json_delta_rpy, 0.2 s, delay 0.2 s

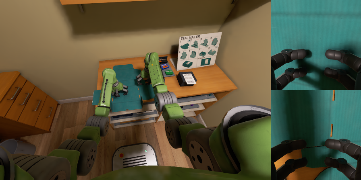R 619 -155 800, -1 18 -98, 0 98 18, 30, tips 18 -23 131, 18 23 131, -18 23 130, -18 -23 131. L 558 36 765, 0 -22 -98, 1 98 -22, 30, tips 19 23 130, 18 -23 130, -18 -23 131, -18 23 131. Base. Camera 100 -11 1472, 56 -8 -82, -15 -99 0

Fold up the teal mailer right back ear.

{"right": {"position": {"x": 4.9, "y": 0.5, "z": -20.2}, "grip": 0.23}, "left": {"position": {"x": 0.1, "y": -0.3, "z": -0.1}, "grip": 0.28}}
